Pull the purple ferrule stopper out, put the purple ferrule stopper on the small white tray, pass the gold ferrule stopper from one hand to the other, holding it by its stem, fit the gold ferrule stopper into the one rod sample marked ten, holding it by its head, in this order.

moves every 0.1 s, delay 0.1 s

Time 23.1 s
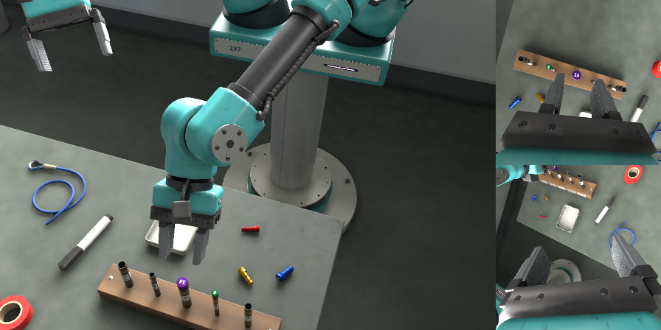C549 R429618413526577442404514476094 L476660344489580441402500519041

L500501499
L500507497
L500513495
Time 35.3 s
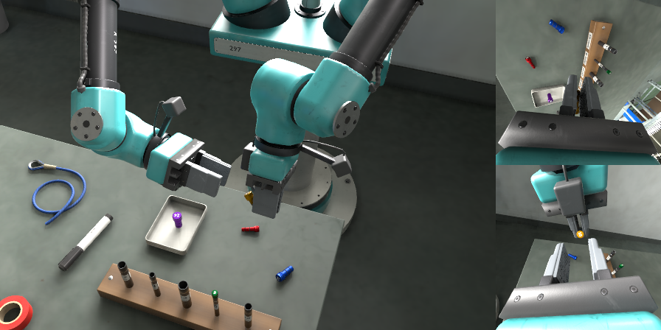C549 R491647373590515460468460414032 L508655363486592462466460415009

hold
hold
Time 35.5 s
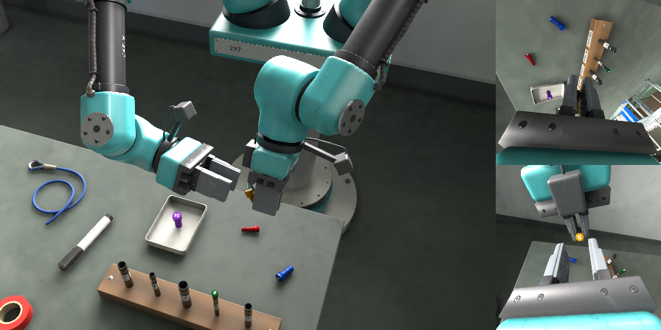C549 R494648371590515460468460414032 L508655363484591463468459414009

R500500500
R501500499
R506499497
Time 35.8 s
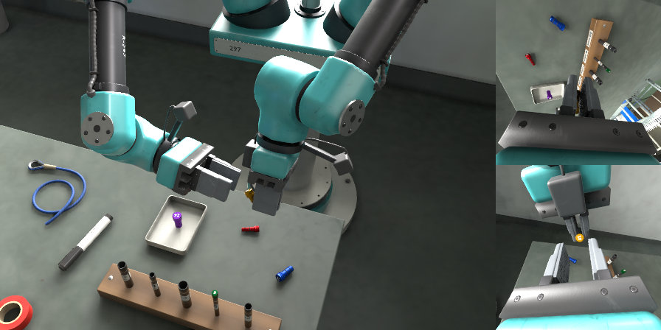C549 R494648371590515460468460414032 L508655363484591463468459414009

R512497494
R514497493
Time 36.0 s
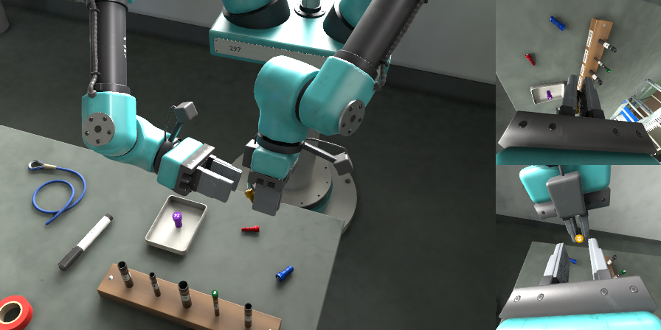C549 R495648371590515460468460414032 L508655363485591463468459414009

R513498494
R510499496500500499500
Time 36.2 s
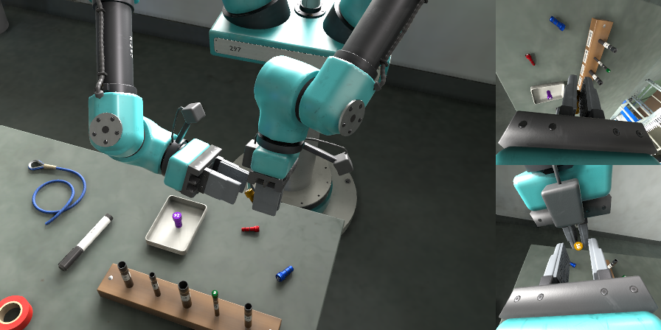C549 R499647369590515460468459414032 L508655363485591463468459414009

R508500497
hold
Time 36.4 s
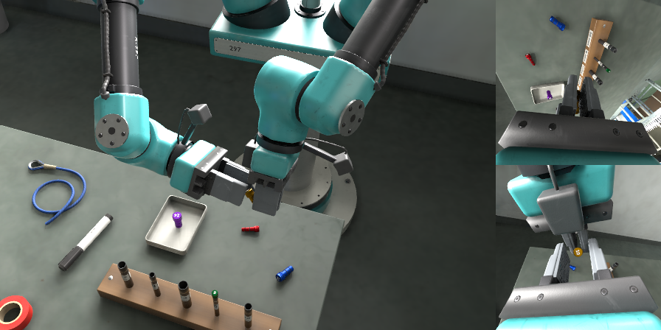C549 R501647368590514460468460414032 L508655363485591463468459414009

hold
R500500500500500500468
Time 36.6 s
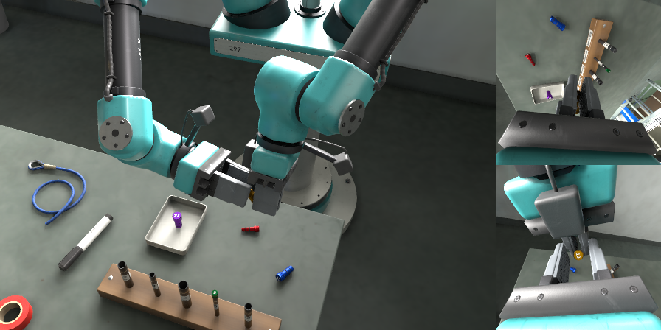C549 R502647368590514460468460414032 L508655363485591463468459414009

R500500500
hold
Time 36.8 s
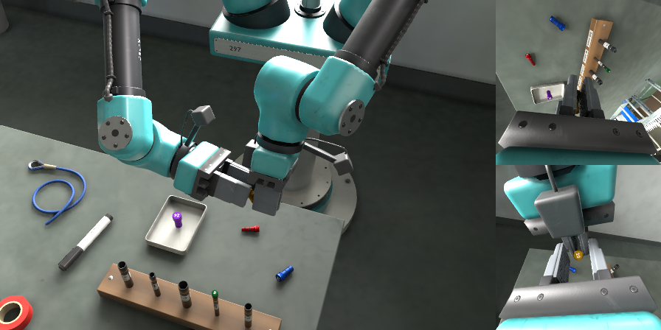C549 R502647368590514460468460414032 L508655363485591463468459414009

hold
hold
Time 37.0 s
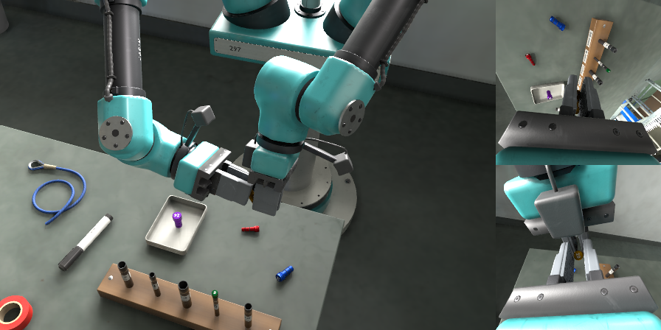C549 R502647368590514460468460414014 L508655363485591462468459414009

hold
hold
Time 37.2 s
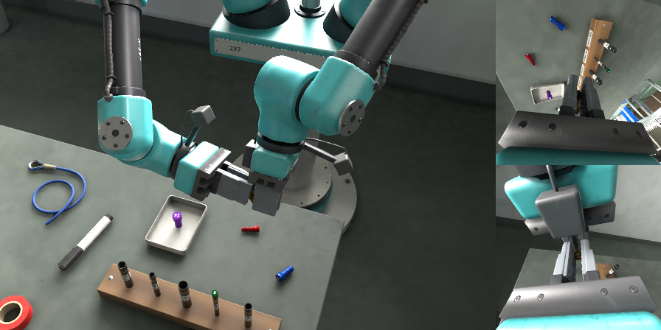C549 R502647368591514460468460414013 L508655363485591463468460414009

hold
L500500500500500500525
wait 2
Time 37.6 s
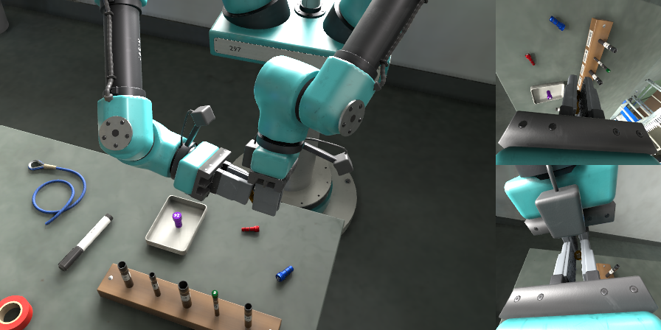C549 R502647368591514460468460414013 L508655363485591463468460414012

hold
hold
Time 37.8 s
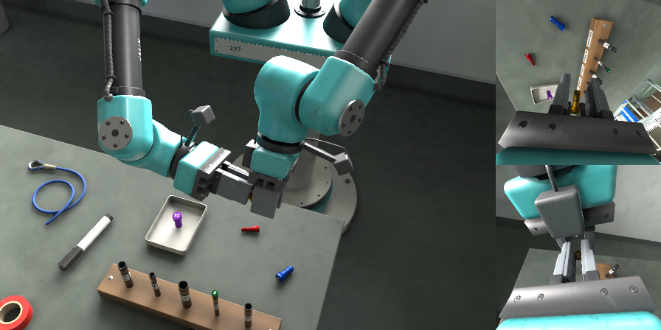C549 R502647368590514460468460414013 L508655363485591463468460414030

hold
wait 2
R491499502501501501500 L502492503
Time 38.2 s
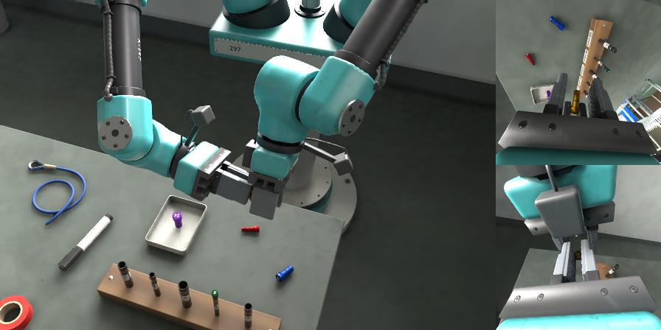C549 R502647368590514460468460414013 L508655363485591463468460414034

R484499503502502502500 L504483507
R485502496506504504500 L509474511
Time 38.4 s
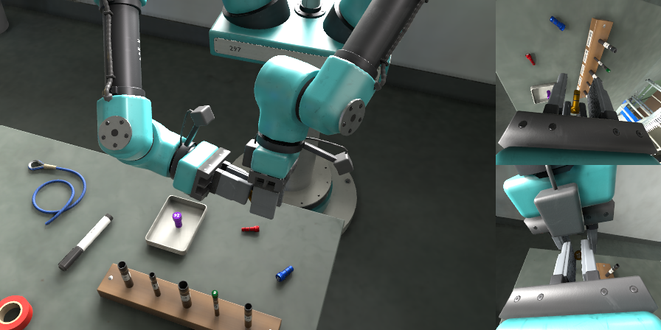C549 R500647368590515459468460414013 L508654363485591463468460414034

R493507486510507506500 L515472512
R498508479512509507500 L527473511
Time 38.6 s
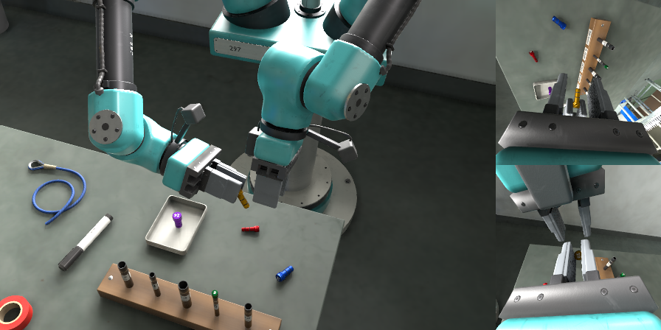C549 R497647368589519458466463414013 L510649366485591462468459414034

R500509477513509508500 L537479510
R501509477514509508500 L543482509
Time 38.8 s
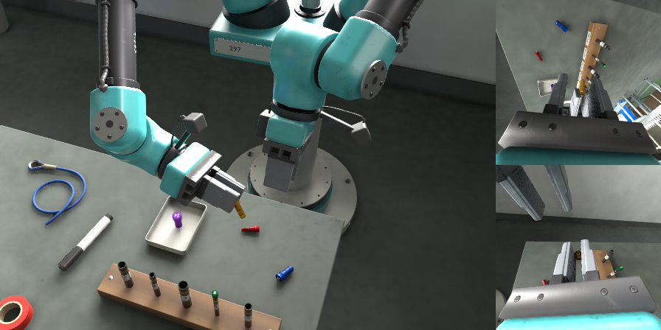C549 R496649363585527454463468413013 L515642368485591462468459414034

R500509476514510508500 L542483508
R500510476514510508500 L538484507
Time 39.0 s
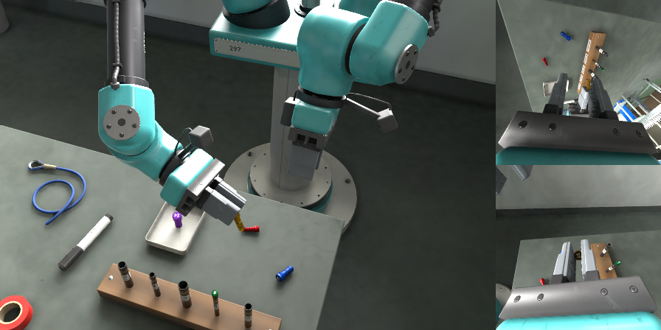C549 R496651357579539452458477412013 L527637371484591462468459414034

R500509477514510509500 L532486506
R500510477513510509500 L525490504
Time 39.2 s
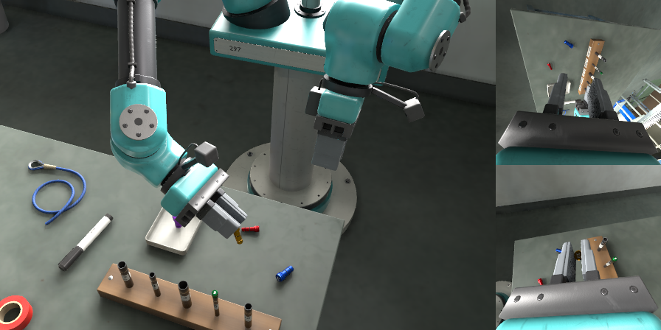C549 R496653353574546451454482413013 L533635372484591462468459414034

R500509476513510509500 L517493503
R500510477513510508500 L509497501
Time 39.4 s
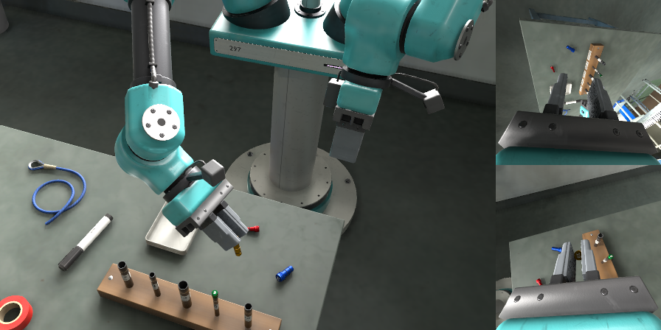C549 R496655348567555451449487415013 L538632373484591462468459414034

R501508478513510508500 L503499501
R500509480512509508500
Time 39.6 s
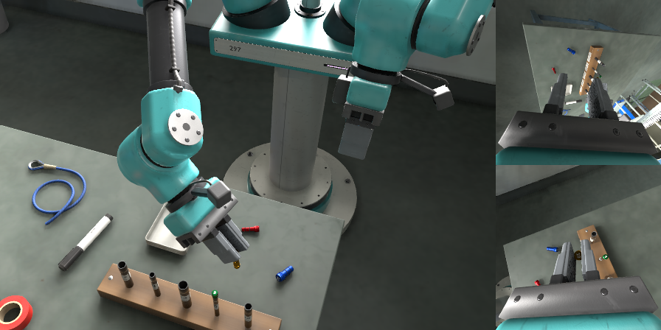C549 R496657342559566453442494419013 L541631374484591463468459414034

R500507482511508507500
R499506486509506505500
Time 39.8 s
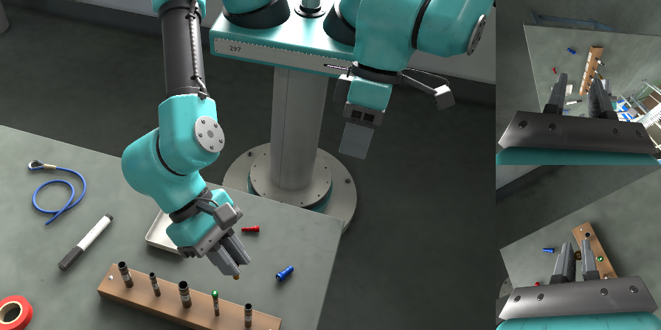C549 R496658339554571455439496421013 L541631374484591463468459414034

R500504491506504504500
R500503496
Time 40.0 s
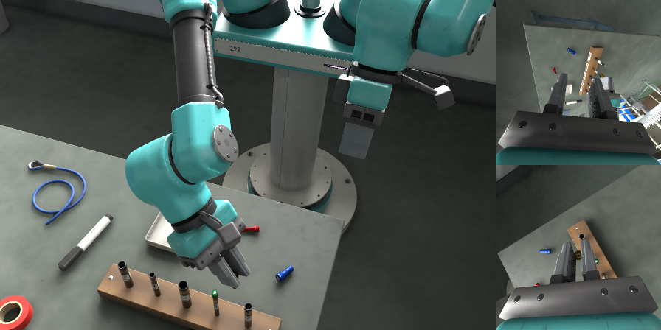C549 R496660336549576458435500424013 L541631374485591463468460414034

R500501498500501501500
hold
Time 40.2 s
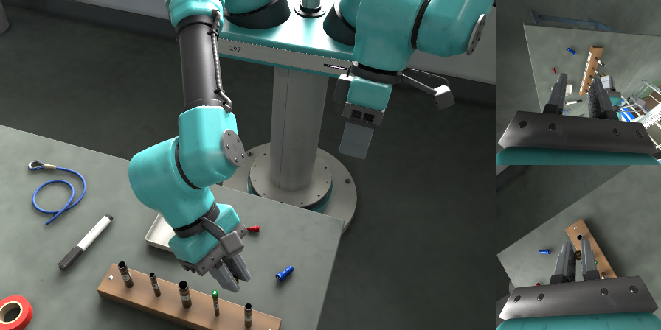C549 R496660335547578459434500425013 L541631374485591463468460414034

hold
R505500496
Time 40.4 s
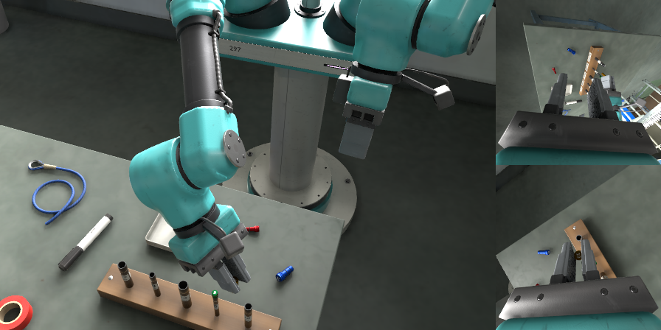C549 R496660334546578458433499425013 L541631374485591463468460414034

R510500492
R512502490
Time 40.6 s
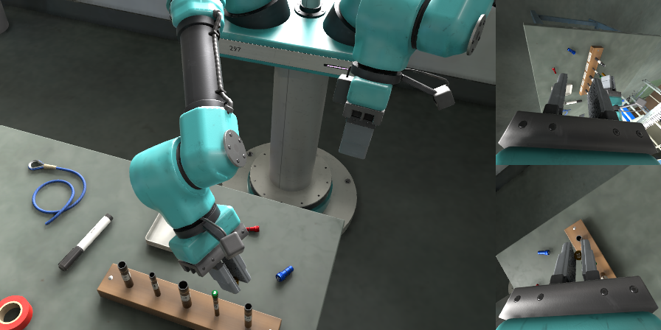C549 R497660333546578458433499425013 L541631374485591463468460414034

R510503491
R508505493
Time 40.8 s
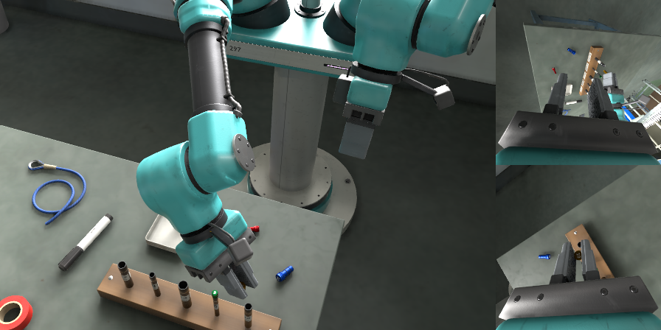C549 R499660332546578458433499425013 L541631374485591463468460414034

R505507496
R501507499
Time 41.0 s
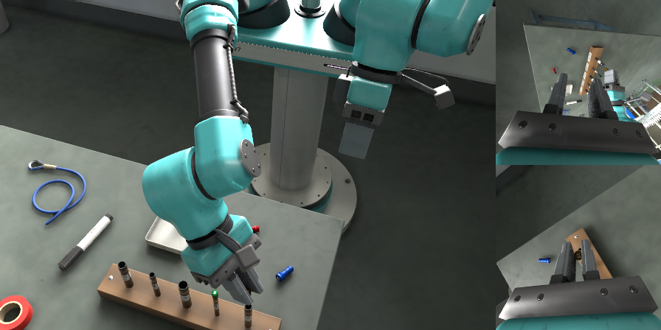C549 R501661330546578458433500425013 L541631374485591463468460414034

R500506500
R500506500
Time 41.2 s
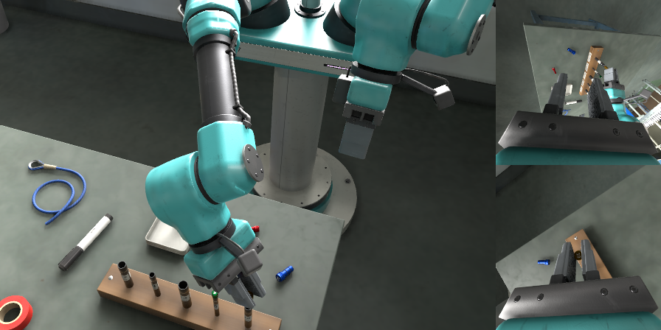C549 R502663330546578458433499425013 L541631374485591463468460414034

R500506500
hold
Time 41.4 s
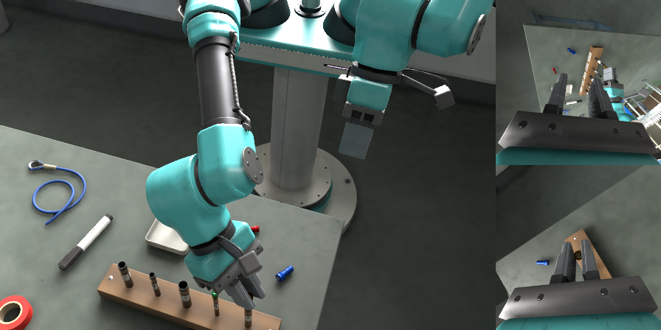C549 R502664330546578458433499425013 L541631374485591463468460414034

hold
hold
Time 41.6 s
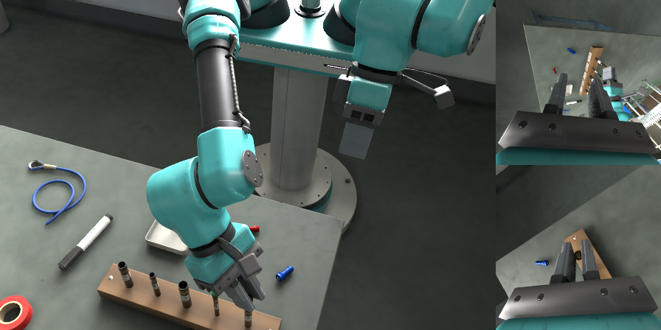C549 R502665330546578458433499425013 L541631374485591463468460414034

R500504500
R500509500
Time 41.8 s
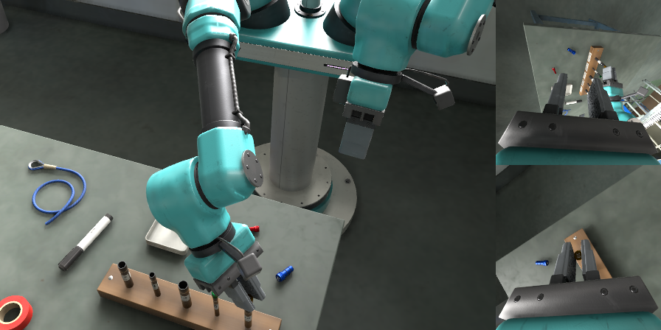C549 R502665330546578458433499425013 L541631374485591463468460414034

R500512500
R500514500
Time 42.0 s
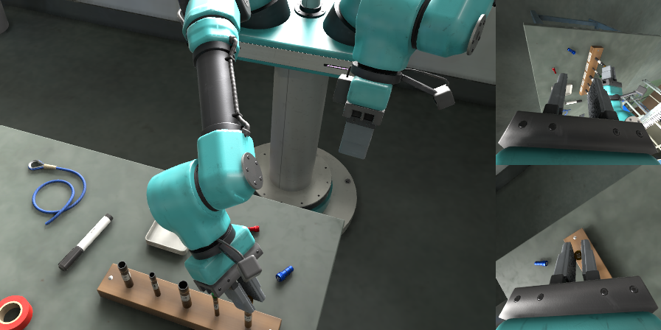C549 R502667330546578458433499425013 L541631374485591463468460414034

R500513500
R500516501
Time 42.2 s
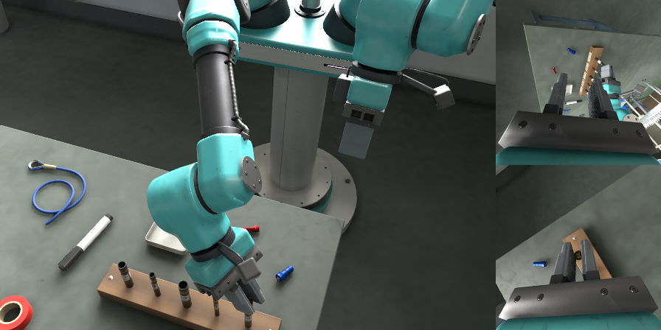C549 R501668330547578458433499425013 L541631374485591463468460414034

R500515501
hold
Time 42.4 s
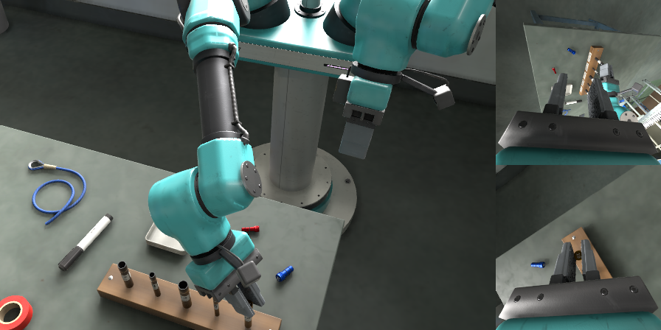C549 R502670330546578457433499426013 L541631374485591463468460414034

hold
R500504501
R500500501
R500499501
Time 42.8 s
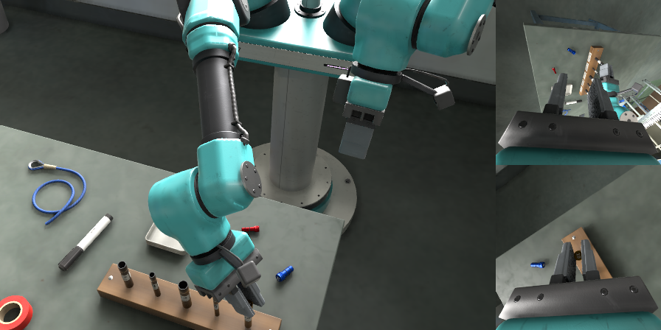C549 R502670330546578458433499426013 L541631374485591463468460414034

hold
hold
R500499500500500500523
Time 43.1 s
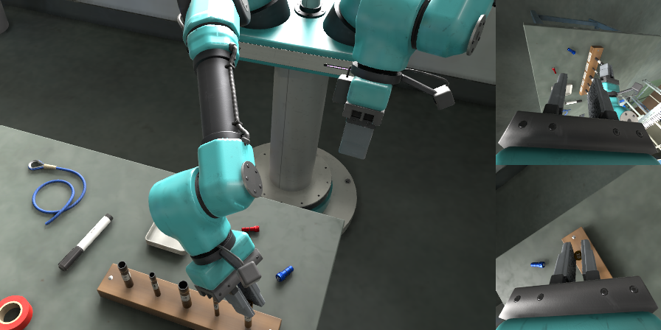C549 R502670330546578458433499426013 L541631374485591463468460414034

hold
hold
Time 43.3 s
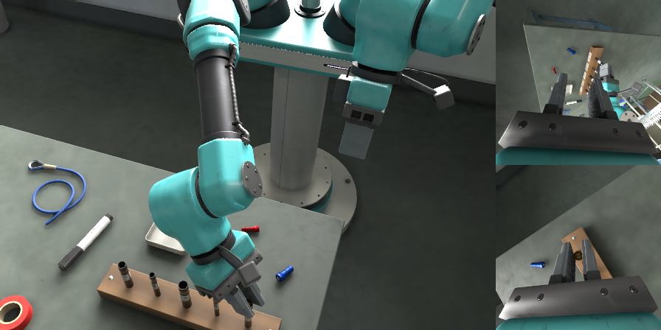C549 R501670330546578458433499426019 L541631374485591463468460414034

R500500501
hold
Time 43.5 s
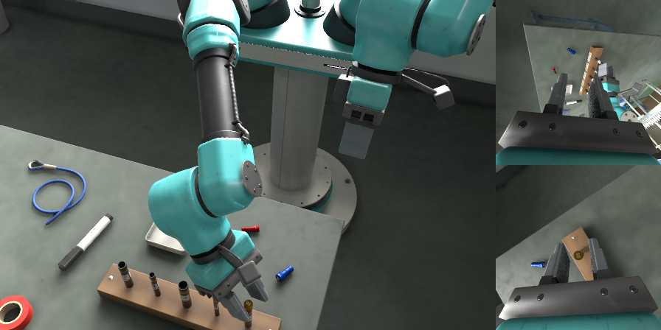C549 R501670330546578458433499426036 L541631374485591463468460414034

hold
R499496501
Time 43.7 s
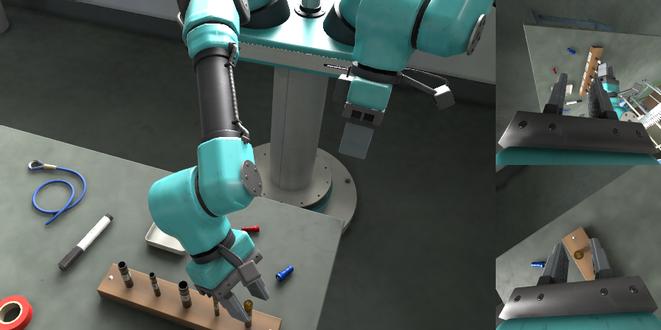C549 R501670330546578458433499426036 L541631374485591463468460414034

R495488504
R491477508
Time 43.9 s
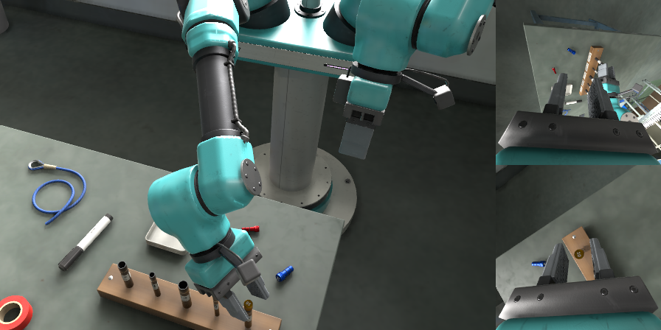C549 R501668331546578458433499426036 L541631374485591463468460414034

R488468510
R487463512
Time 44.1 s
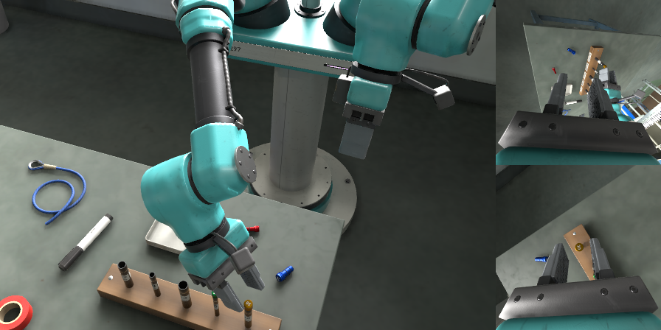C549 R499663332546578458433499426036 L541631374484591463468460414034

R487464512
R489470510
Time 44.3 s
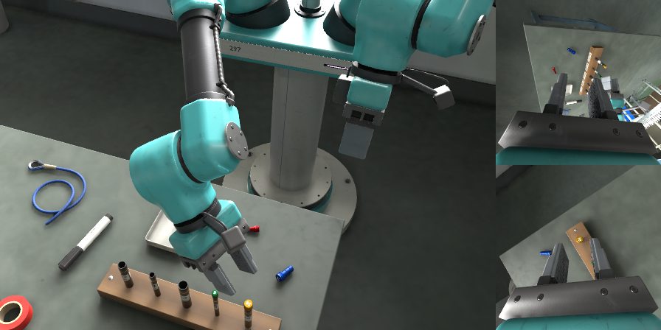C549 R496655335546578458433499426036 L541631374484591463468460414034

R492478507
R495486504
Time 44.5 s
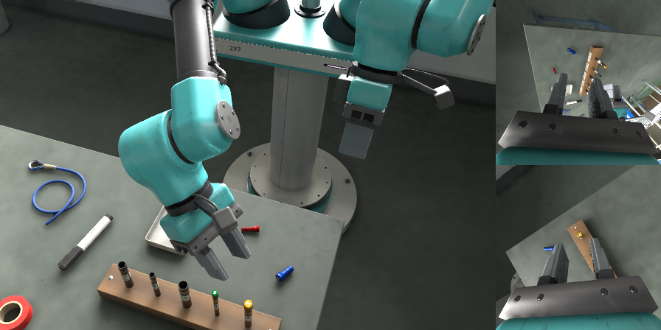C549 R493648337546578458433499426036 L541631374484591463468460414034

R498495502
hold
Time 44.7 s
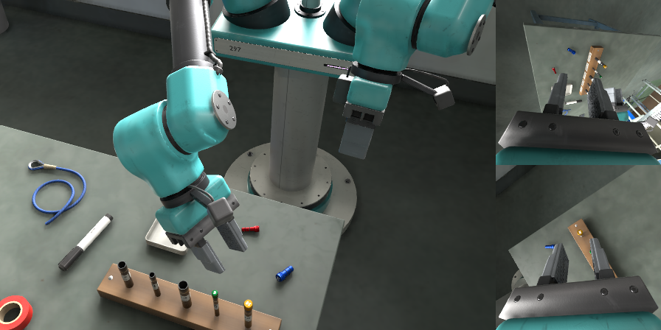C549 R493647338546578458433499426036 L541631374485591463468460414034

hold
hold
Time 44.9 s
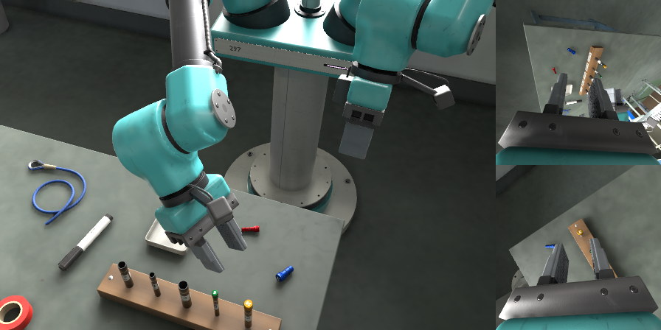C549 R493647338546578458433499426036 L541631374485591463468460414034

hold
hold
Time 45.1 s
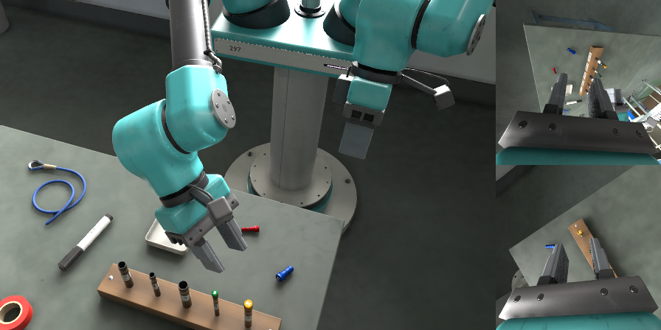C549 R493647338546578458433499426036 L541631374485591463468460414034

hold
hold
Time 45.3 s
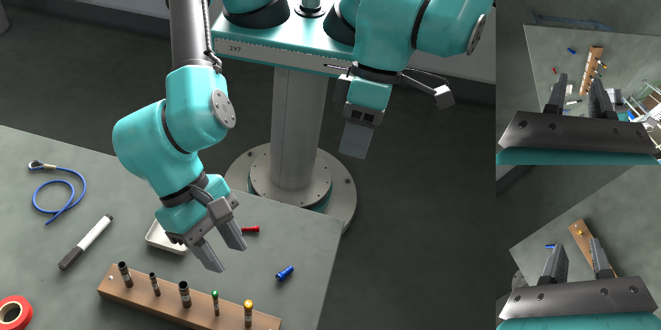C549 R493647338546578458433499426036 L541631374485591463468460414034

hold
hold
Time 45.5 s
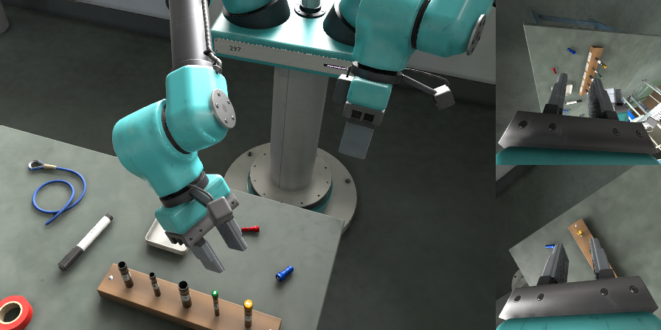C549 R493647338546578458433499426036 L541631374485591463468460414034

done
